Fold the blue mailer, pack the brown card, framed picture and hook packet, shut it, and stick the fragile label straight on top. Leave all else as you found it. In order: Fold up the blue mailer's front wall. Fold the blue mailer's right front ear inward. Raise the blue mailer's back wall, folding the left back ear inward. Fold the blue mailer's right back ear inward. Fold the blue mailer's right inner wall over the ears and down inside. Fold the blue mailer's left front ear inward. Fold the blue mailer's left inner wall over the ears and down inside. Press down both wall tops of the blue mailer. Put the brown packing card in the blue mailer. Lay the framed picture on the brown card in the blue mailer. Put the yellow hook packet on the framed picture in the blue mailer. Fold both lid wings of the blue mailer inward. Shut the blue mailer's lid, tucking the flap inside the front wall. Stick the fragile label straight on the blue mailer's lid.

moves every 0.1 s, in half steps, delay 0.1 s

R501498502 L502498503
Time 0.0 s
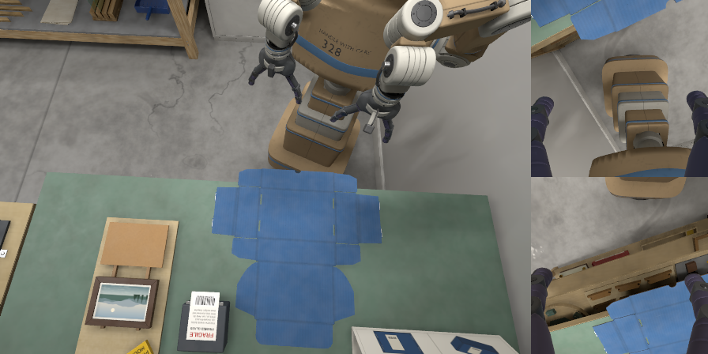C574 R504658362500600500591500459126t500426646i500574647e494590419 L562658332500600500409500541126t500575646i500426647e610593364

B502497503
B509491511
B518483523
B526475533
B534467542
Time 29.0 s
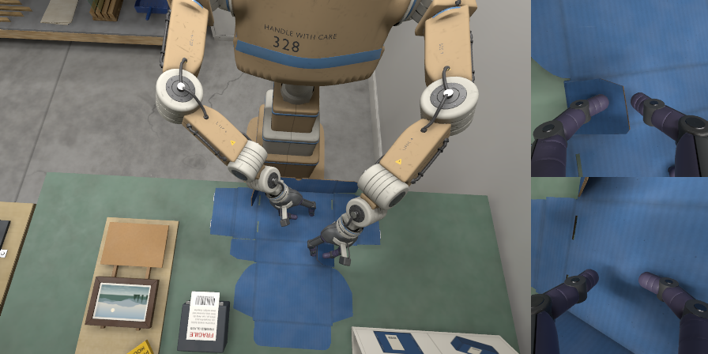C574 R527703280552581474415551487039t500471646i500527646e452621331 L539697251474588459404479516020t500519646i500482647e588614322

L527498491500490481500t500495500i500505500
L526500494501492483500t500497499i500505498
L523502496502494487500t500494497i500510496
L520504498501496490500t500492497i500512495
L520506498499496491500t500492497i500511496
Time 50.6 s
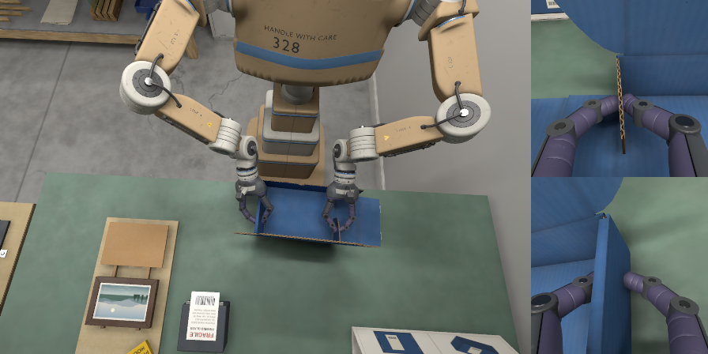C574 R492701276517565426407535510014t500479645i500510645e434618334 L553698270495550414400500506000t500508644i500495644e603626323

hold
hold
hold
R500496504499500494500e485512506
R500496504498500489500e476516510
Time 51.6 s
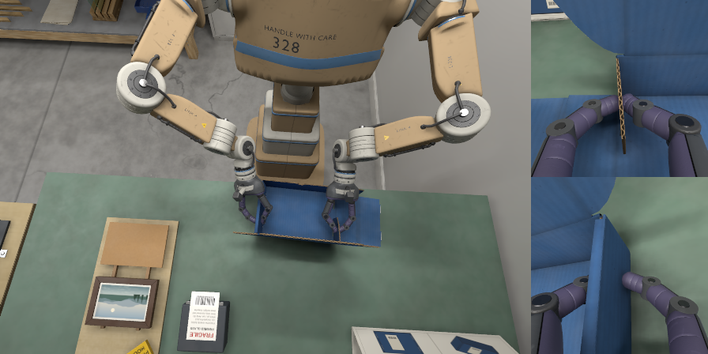C574 R492701276520564426409540510013t500480645i500510644e431620335 L553698269495550414400500505000t500508644i500495644e603626323

hold
R502496503499498491500e488510507
R502496503499498487500
R499496503498500489500
Re491512505
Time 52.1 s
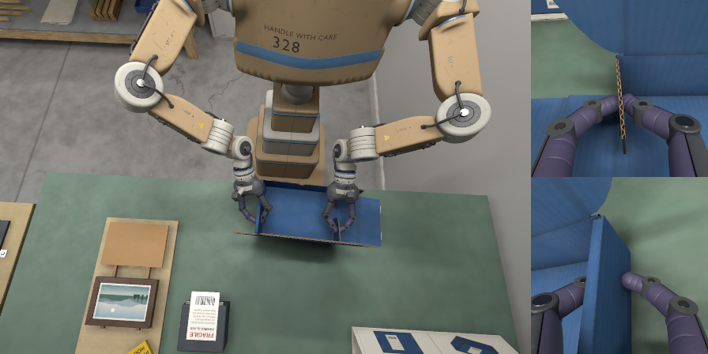C574 R492701276523563426410543509012t500481645i500509644e429621336 L553698269495550414400500505000t500508644i500495644e603626323

hold
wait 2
Rt500511496i500487495
Rt500501500i500499500
Rt500498500i500502500
Rt500497500i500504500
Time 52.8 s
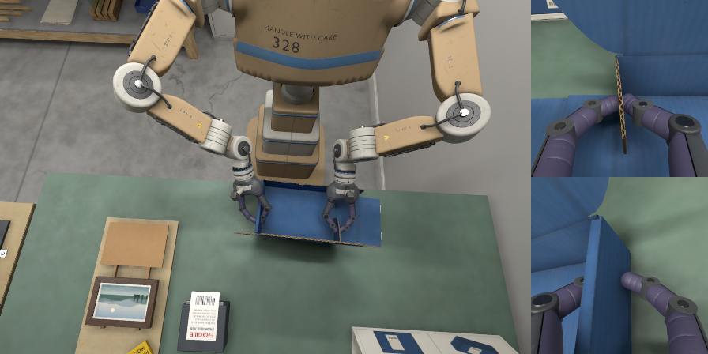C574 R492701276523562425411544509012t500480645i500509644e428622337 L553698269495550414400500505000t500508644i500495644e603626323

hold
Rt500499500
Rt500502500i500505501
Rt500502500i500506501
R504498502501500506500t500501500i500507501
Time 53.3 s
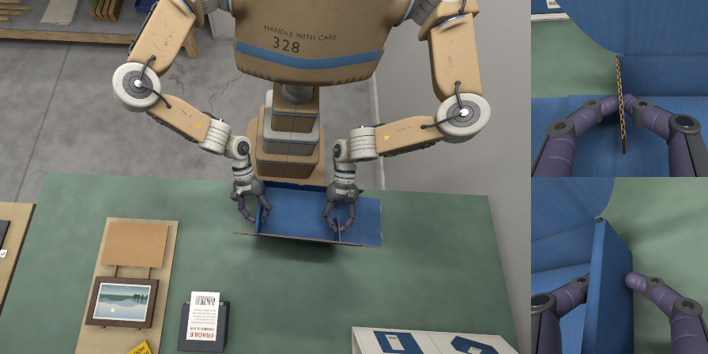C574 R492701276524562425411545509019t500479645i500514645e428622337 L553698269495550414400500505000t500508644i500495644e603626323

R505502501503500521500i500505501
R504504500503500533500t500501500
R506504499503500536500 Lt500480488
R506504499504500537500
R507504500504500537500t500502500
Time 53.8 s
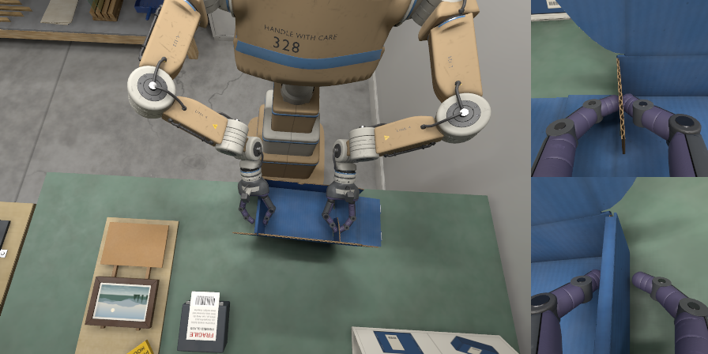C574 R493702276510567427403524509026t500477646i500520646e436621334 L553698269495550414400500505000t500508644i500495644e603626323

R505504501504500537500
R505506501502500538500
R504504502501500530500t500502499
hold
R499498503500502504500
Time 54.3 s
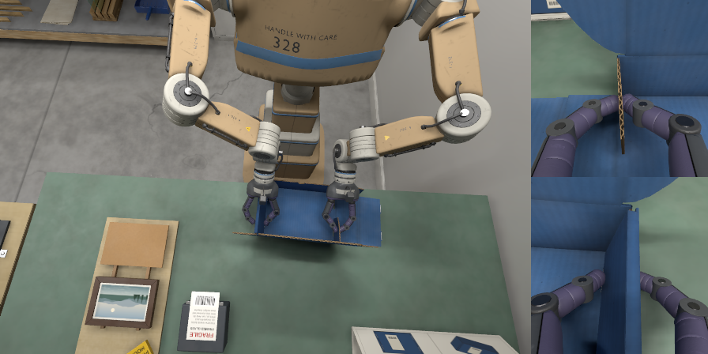C574 R494704276491569428400496508025t500478646i500520646e454624331 L553698269495550414400500505000t500508644i500495644e603626323

hold
hold
hold
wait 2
R497498502
hold
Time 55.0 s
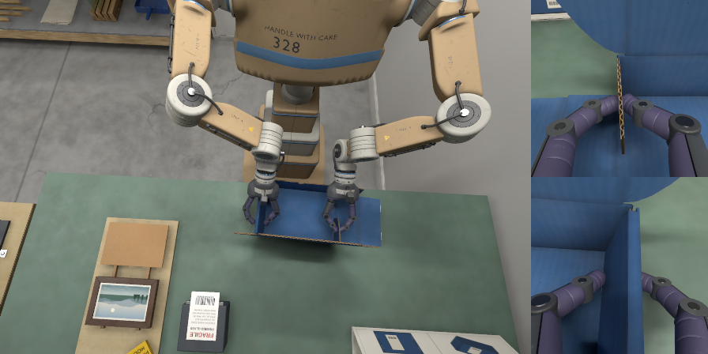C574 R494704276490569429401495509025t500479646i500520646e456624331 L553698269495550414400500505000t500508644i500495644e603626323

Rt500502500
hold
hold
Rt500499500i500496500
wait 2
Ri500496500
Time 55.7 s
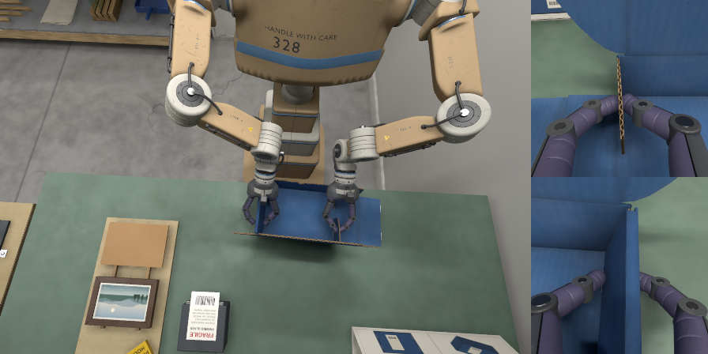C574 R493704276490569429401495509024t500478646i500518646e455624331 L553698269495550414400500505000t500508644i500495644e603626323

Ri500496501
hold
Ri500496500
R499498503t500509497i500489495
Rt500517494i500478489
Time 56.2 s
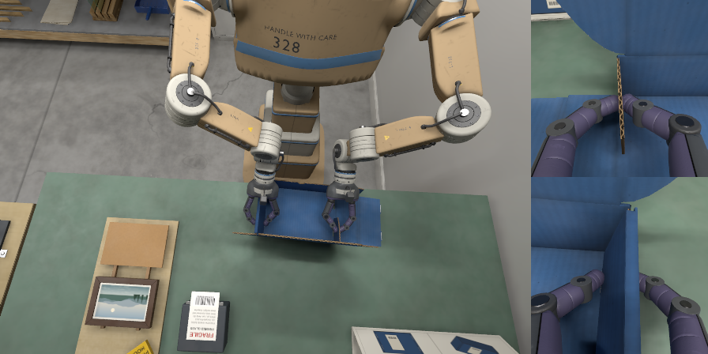C574 R493704276490569429401495509021t500477646i500514647e455624331 L553698269495550414400500505000t500508644i500495644e603626323

Rt500522491i500472484
Rt500520492i500472484
R499496503t500519492i500471484
R499496503i500471484
R499496503501500497500t500515493
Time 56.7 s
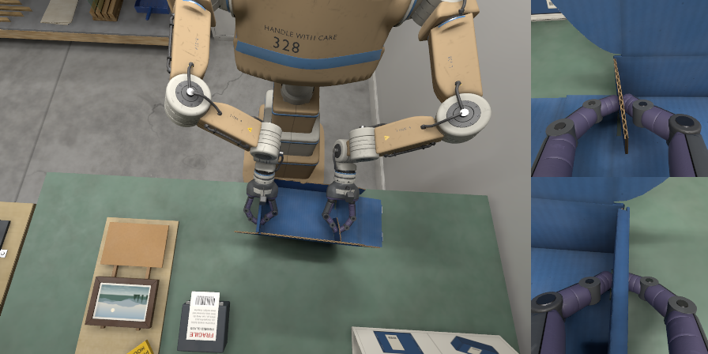C574 R493704276490569429401495509003t500487643i500507643e455624331 L553698269495550414400500505000t500508644i500495644e603626323

R498496504499500494500t500514495i500477488
R498496504499500491500t500508497i500485493
R497496502498500489500t500504499i500491497
R498496501499500487500t500505498
R498496501499500487500
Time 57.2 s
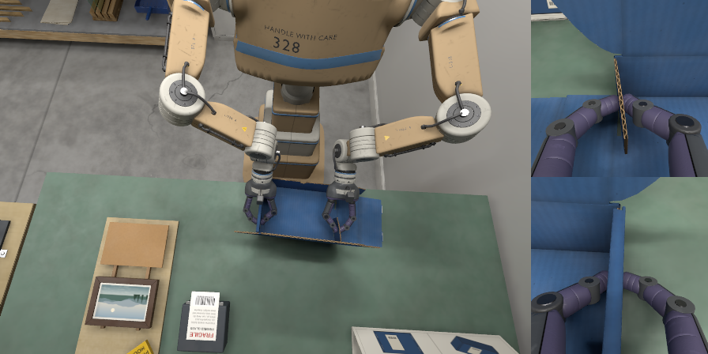C574 R493704276494569428400500509004t500486644i500507644e451624331 L553698269495550414400500505000t500508644i500495644e603626323

R498494504499500487500t500507497i500489495
R498494504499500487500
R499496503498500485500
R499498503498500485500
R499496503498500485500t500510496i500486494
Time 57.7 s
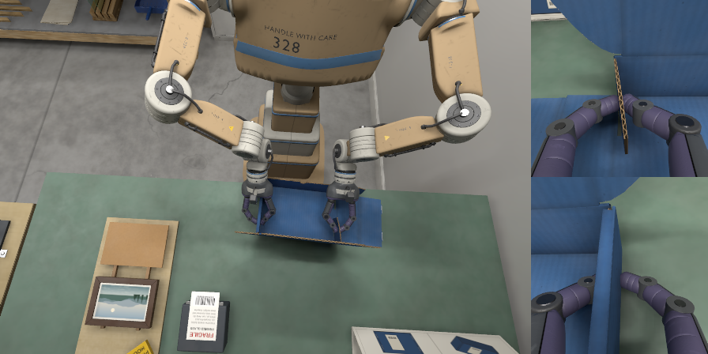C574 R492704276502569428401513510005t500485645i500506644e444623332 L553698269495550414400500505000t500508644i500495644e603626323

R498496501498498485500t500513495i500483492
R499496503498498485500t500515494i500480490
R498496504500500484500t500517492i500478488
R498496504500500484500t500520490i500475485
R498494501500500488500t500521489i500474484
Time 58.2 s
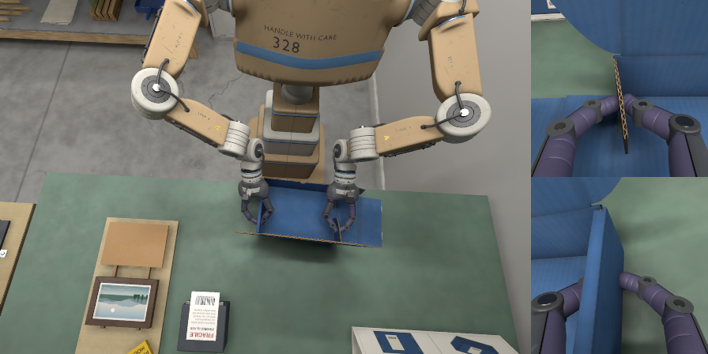C574 R492704276511567427404526509004t500485645i500506644e437622334 L553698269496550414400500505000t500508644i500495644e603626323

R499494503499500494500
R501496502
hold
hold
hold
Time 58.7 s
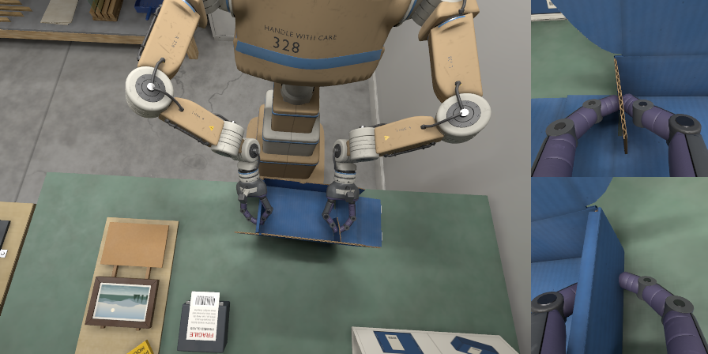C574 R492704276514566426405530509004t500485645i500506644e435622334 L553698269495550414400500505000t500508644i500495644e603626323

R502498503499500510500 Lt500490495i500513494
R502498503497500523500 Lt500501500i500501500
R504498502495502526500 Lt500502500i500498500
R504500502494502529500 Lt500504500i500496500
R502502503494502529500 Lt500510501i500487501
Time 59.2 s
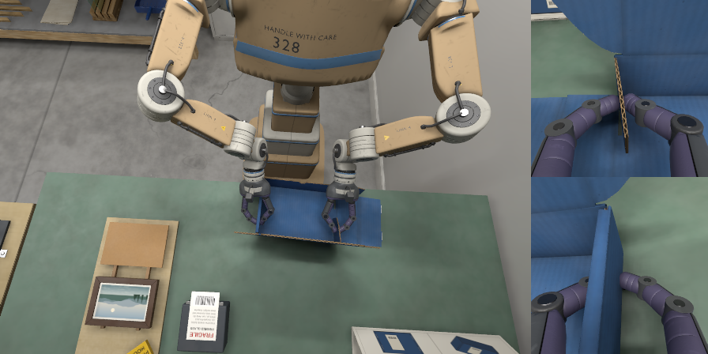C574 R492704276504566425402516509003t500486645i500506644e441623333 L553698270495550414400500505001t500511644i500493645e603626323

R502500503495502526500 Lt500519501i500478501
R500500504492502518500 Lt500515501i500482502
R499500505489502509500 L501492506503500501500
R499502505489502504500 L507476524518502499500
R499506505489502504500 L515456540536506497500
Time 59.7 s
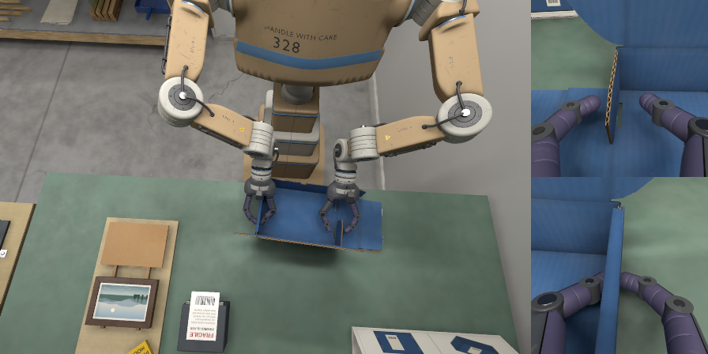C574 R492704276493561421400501509003t500486644i500506644e450627332 L553698270495552415400500506038t500528646i500473646e604626323

R500506504490500503500 L526446552546506498500
L535448558550504498500e537432499
R499508503492502502500 L544462569552504502500e547406505
L551476577553504503500e558412515
L554488579554504505500e569440526
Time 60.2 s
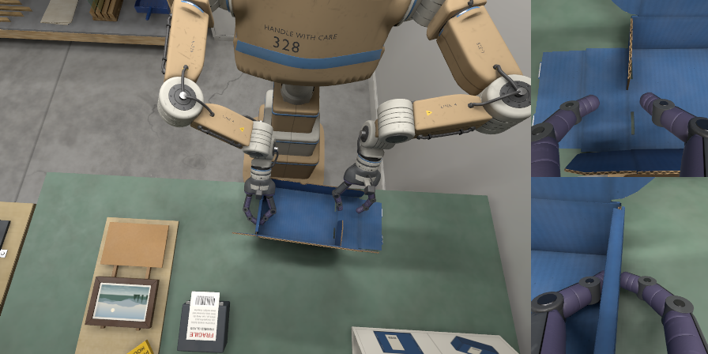C574 R492704276494561421400501509003t500486644i500506644e450627332 L562688286491582443401496511039t500528646i500472646e616614324

L552492576552504506500
L546494570548504506500
L540494560540504504500e545488525
L530494547533504504500e530482519
Ri500474485 L520494534524502502500e519484512
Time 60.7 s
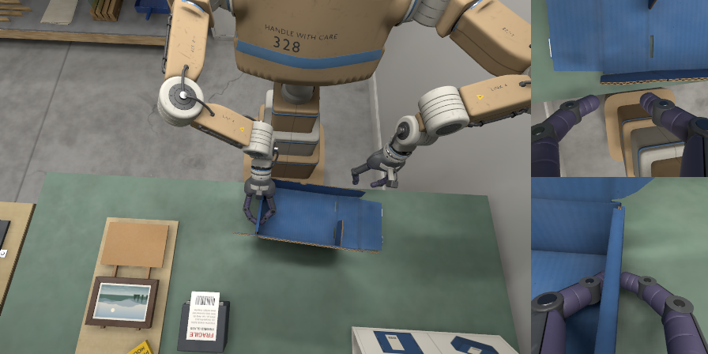C574 R492704276494561421400501509003t500486644i500506644e450627332 L574687304486597479401488512039t500528646i500472646e632605330

L511496519e508494505
L502498508505500501500e501498502
hold
hold
L501526497499502498500
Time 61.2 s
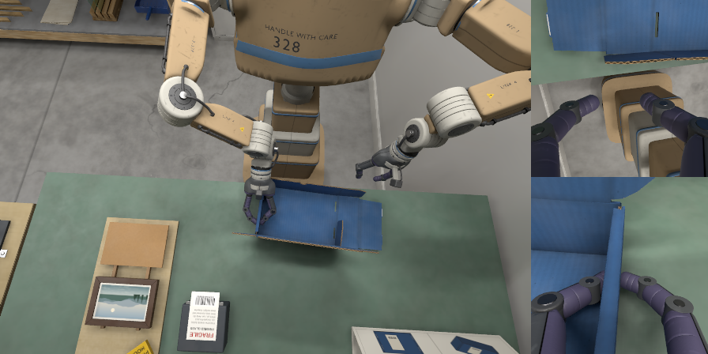C574 R492704276494561421400501509003t500486644i500506644e450627332 L576687307484598488402486511039t500528646i500472646e635603332

L503556489499504498500
L506566483499506498500
L508556474497504499500
L509532460494502501500
L507506449494502501500
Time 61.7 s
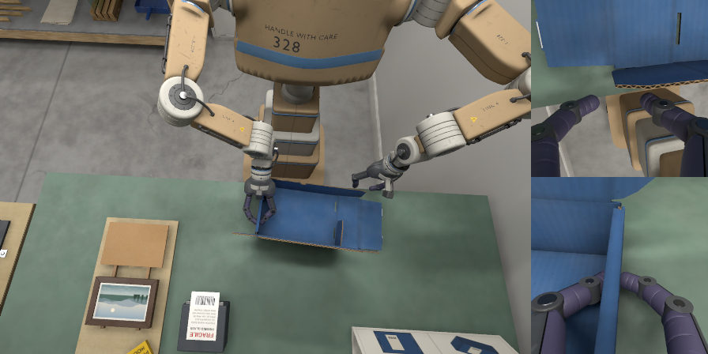C574 R492704276494561421400501509003t500486644i500506644e450627332 L577700302485598488402487514039t500528646i500472646e633611331

L498494443496500500500
L486492441
L470492446
R500504504 L459492455t500501501
L449494465
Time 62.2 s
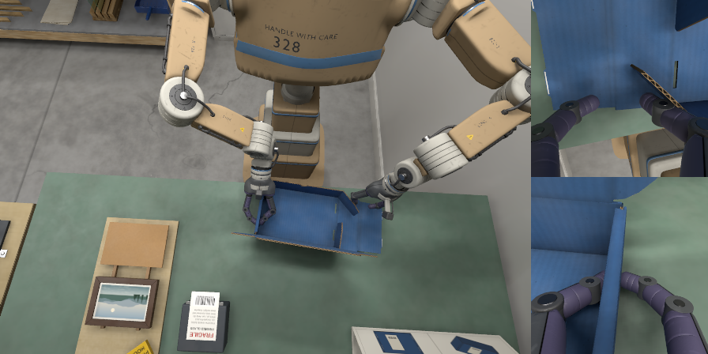C574 R492704276493561421400501509003t500486644i500506645e450627332 L574700288484598486402487515039t500528646i500472646e627612328

L441496479500500500500
L437496496502500499500
L435496508506500499500
L439498522509500499500
L446500534511500498500
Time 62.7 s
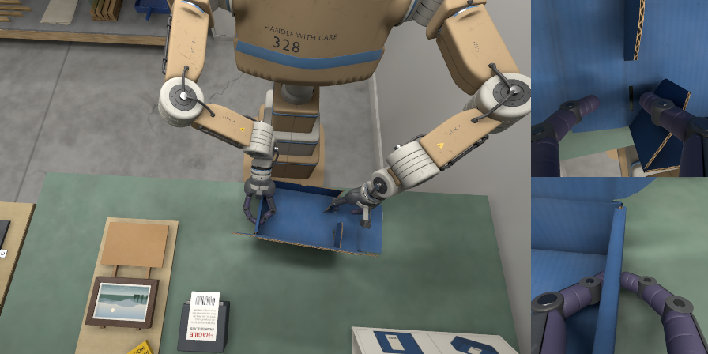C574 R492704276493560421400501509003t500486644i500506645e450627332 L559700285485598489402486515039t500528646i500472646e612612323

L459500545509500499500
L474500543506500499500
L499498505500500500500
L522494466494500501500
L542490449491500501500
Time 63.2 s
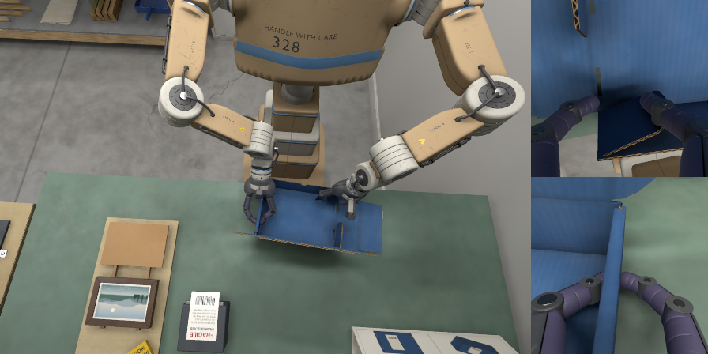C574 R492704276493560420400501509003t500486644i500506645e450627332 L553700290485599493402487514040t500529646i500472646e605613322

L555486448489500502500
L565482457489500504500
L572478461489502509500
L582472470491504520500
L588472476493506532500
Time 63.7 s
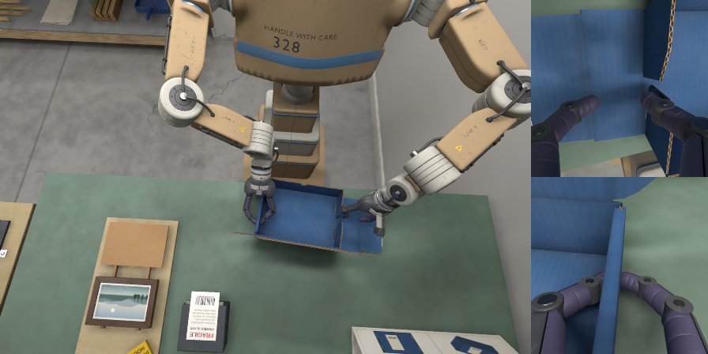C574 R492704276493560421400501509003t500486644i500506645e450627332 L568696277480597485403483517040t500529646i500472646e616611324

L588480480498508540500
L582492481501510544500
L565496484499508538500
L552496490499506529500
L526496496500504516500
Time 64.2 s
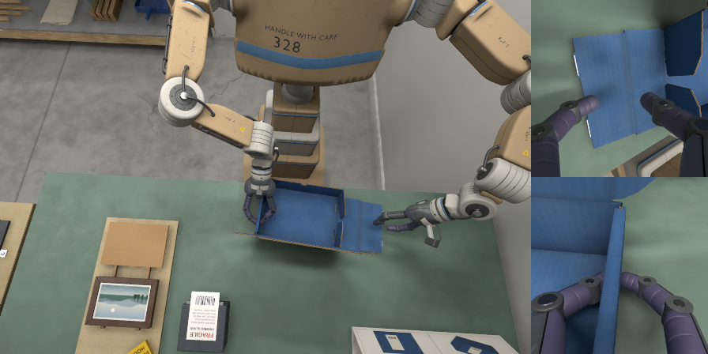C574 R492704276493560421400501509003t500486644i500506645e450627332 L588693272448584486416452523040t500529646i500472646e638615333

L507496500
hold
hold
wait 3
L496496505
hold
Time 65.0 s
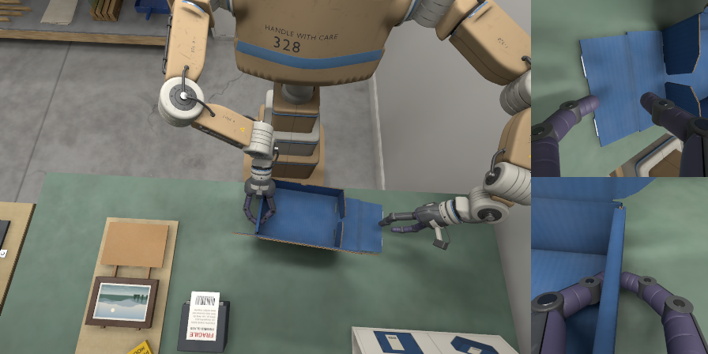C574 R492704276494560421400501509003t500486644i500506645e450627332 L590692271444582487418448524040t500529646i500472646e639616334

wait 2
Rt500515493i500481490
Rt500511495i500487494
Rt500508497i500491496
Rt500506498i500494498
Rt500505498i500496499
Rt500504498i500497499
Rt500503499i500498500
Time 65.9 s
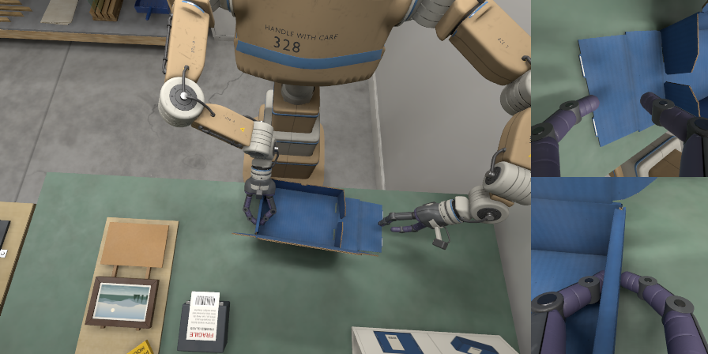C574 R492704276493560420400501509005t500485645i500507645e450627332 L590692271444582487418448524040t500529646i500472646e639616334

hold
Rt500502499i500499499
Ri500499499
Rt500504499i500496498 L498500504
R497506507491502493500t500511495i500486493 L497510502498500501500
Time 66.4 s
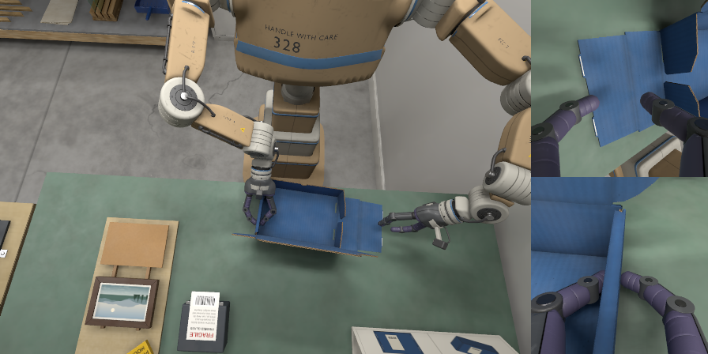C574 R492704276493560420400501509007t500485645i500508646e450627332 L590692271444582487418448524040t500529646i500472646e639616334

R494506506490502487500t500519491i500475486 L497522499
R494506506492502486500t500520490i500472483 L496530498
R493502504493500488500t500521490 L496530498500502500500
R493502504497500490500 L494526501
R493502504498500492500 L494522501498500501500
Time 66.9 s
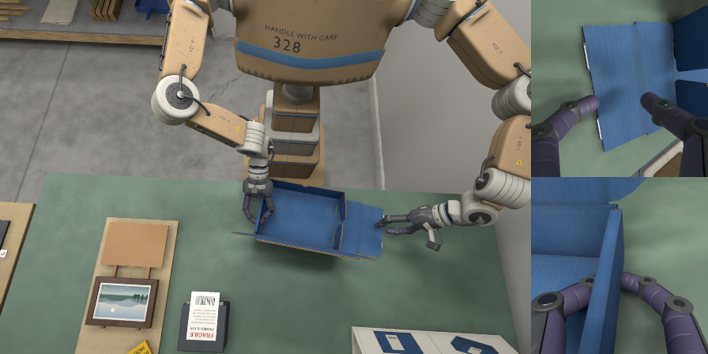C574 R492704276499557418401511509003t500486645i500506644e447626332 L590699270443581488419447525040t500529646i500472646e636619333

L493520504
L490514503
L484506505
L481498507501500502500
L485486506502504515500
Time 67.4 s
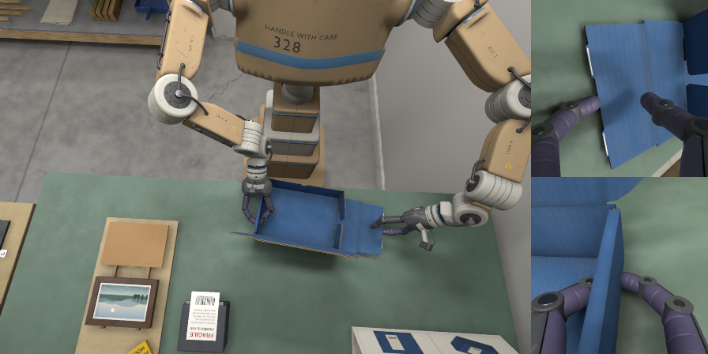C574 R492705276500557418401514509003t500486644i500506644e446625332 L588703270443581487419447525039t500529646i500473646e635623332

L493476504503508528500
L495464503503508528500e492502495
L487456505503506521500i500505500e496490498
R502502503500500507500 L472452512502502508500i500506500
R504502502501500513500 L456448517503500498500i500508500
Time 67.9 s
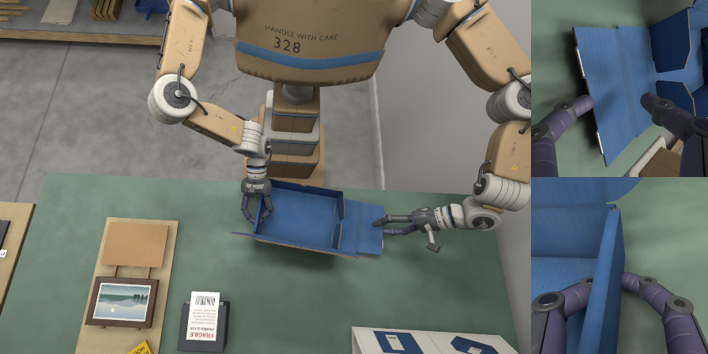C574 R491705276499557418401513510003t500487644i500507645e446625332 L586696271429570492430433526046t500529646i500466647e635622332

R507502503501500518500 L439440522502498487500i500511499
R508502502501500518500 L427438525502498480500i500513499
R508502502501502513500 L418434526502498485500i500513499
L418432519502498492500i500509499
R500502500 L416444515
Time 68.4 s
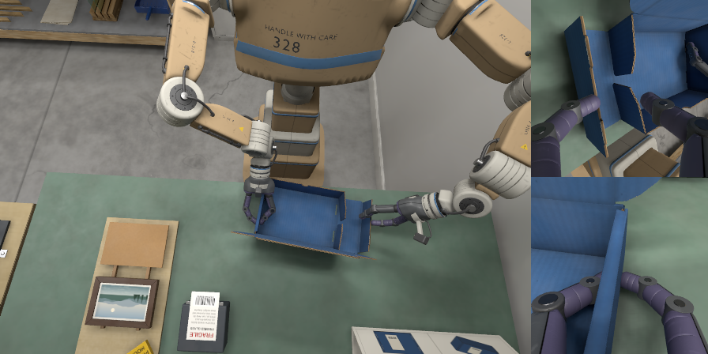C574 R492704276495558418400501507003t500487645i500506645e450627332 L570681275439579491422442524038t500529646i500474647e637612333

L413458514
R498502501 L420472515
L443484510i500498500
L499490503495500499500i500495501
L552496497490498494500i500494501
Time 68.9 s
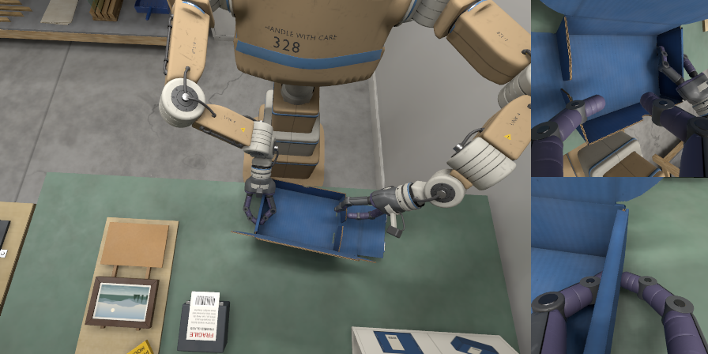C574 R492704276494558418400501508003t500487645i500506645e451628332 L553673278440579491421443524035t500529646i500478646e629608329

L589502489492494491500
L601508482497490490500
L603510478500486488500
L596512478502486487500
L588510480503488489500
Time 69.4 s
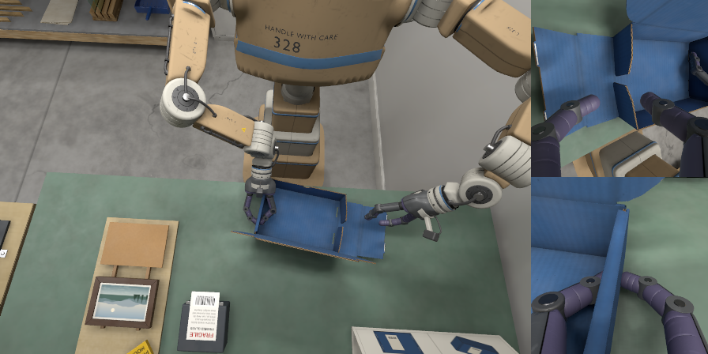C574 R492704276493558419400501509003t500487645i500506645e451628332 L576675273447583483415450520039t500529646i500473647e638606334

L574508484501490490500
L552506490500492493500
L535504493500494496500
L517500497
hold
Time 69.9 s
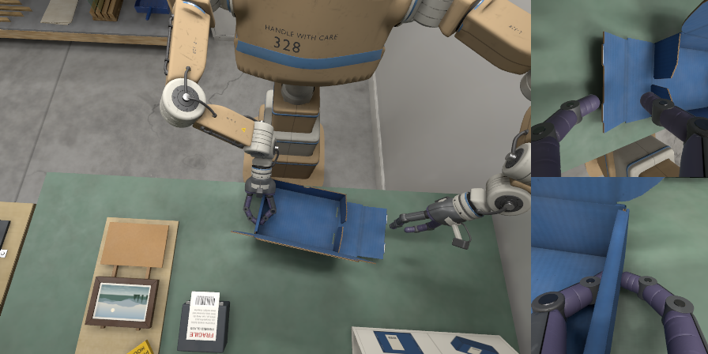C574 R492704276493558419400501509003t500487645i500506645e451628332 L592678269454586480411455513039t500529646i500473647e640606336

hold
hold
L510526489502504499500t500506500i500493500
L524556474504508502500
L529574466505508504500
L530578468505508504500
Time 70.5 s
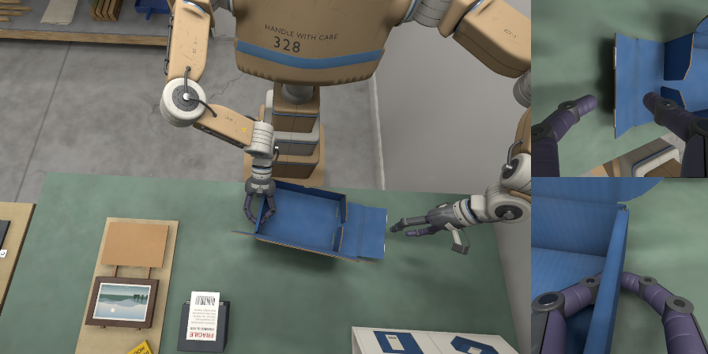C574 R492704276493558419400501509003t500487645i500506645e451628332 L595684266453586483412455514048t500533646i500469647e636608333

L519578477502506508500
L503570489502504511500
L479532503501502513500e469548495
L455488510502500515500e509500504
L441452514502498515500e530468508
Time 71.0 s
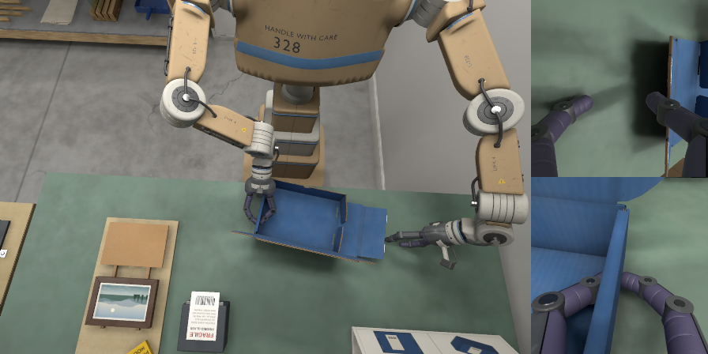C574 R492704276493558419400501509003t500487645i500506645e451628332 L598702261445583489417447517052t500535646i500466647e620624326

L436438517501498513500
L427440518502500515500
L421452519504500514500
L413462522502502511500
L413470522t500502500
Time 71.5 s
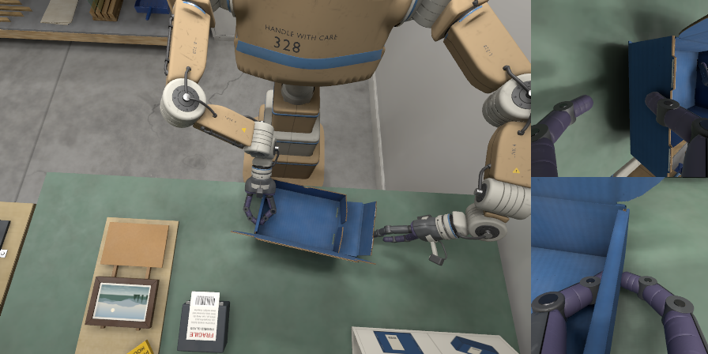C574 R492704276493558419400501509003t500487645i500506645e451628332 L580689264435575490425436515051t500533646i500466647e628617328

L419478520499500498500
L426484516498498489500t500503500
L434490511488496477500
L443494506480492466500
L454502502473488463500
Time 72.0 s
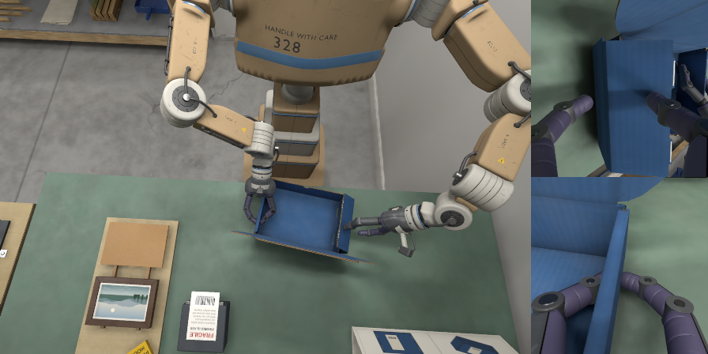C574 R492704276493558419400501509003t500487645i500506645e451629332 L560685268440579487421442516052t500535646i500466647e626614327

L460508496468488461500
L466516494466490462500e452500482
L471520494466492462500e440508482
Rt500520489i500474485 L476526495471494464500
L482532497477496465500
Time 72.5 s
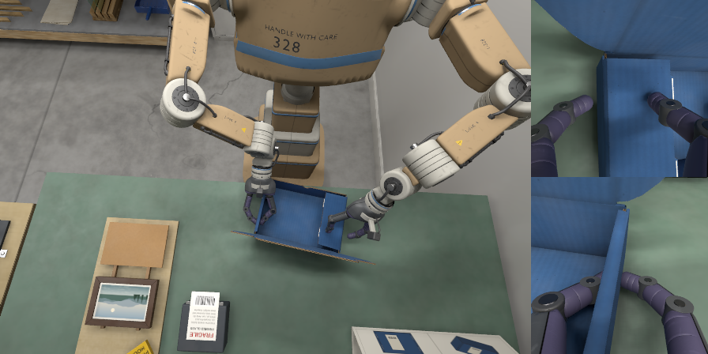C574 R492704276493558419400501509003t500487645i500506645e451629332 L551688266470586459405476520053t500536646i500466647e616611324

L495536499484498470500
L503536501491500477500
L505524501t500499500
hold
hold
